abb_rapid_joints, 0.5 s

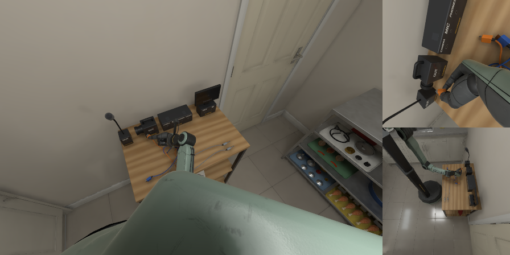R joints 74 10 92 48 -79 73, 430 -453 953, 95 27 -13, 4 -54 -84, 0, tips 19 44 147, 22 68 149, 8 54 76, -13 51 67. Torso joints 722. Base. Head -71 53. Camera 54 -70 1694, 20 -57 -80, -95 -32 0
MoveAbsJ [74.4,10.0,91.8,47.8,-79.4,72.9], vmax, fine, tool0;
g_MoveTo 0.0;
Set_thumb [19.4,43.6,147.4];
Set_index [21.7,68.0,149.2];
Set_middle [7.9,53.8,75.8];
Set_ring [-13.4,51.3,67.3];
Set_torso [722.0];
Set_base [0.0,0.0,0.0];
Set_head [-71.0,53.0];

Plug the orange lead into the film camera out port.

MoveAbsJ [74.3,13.1,84.8,48.4,-82.8,106.0], vmax, fine, tool0;
Set_thumb [22.4,70.6,136.4];
Set_index [26.7,41.0,137.2];
Set_middle [7.9,53.8,76.0];
Set_ring [-13.4,51.3,67.2];
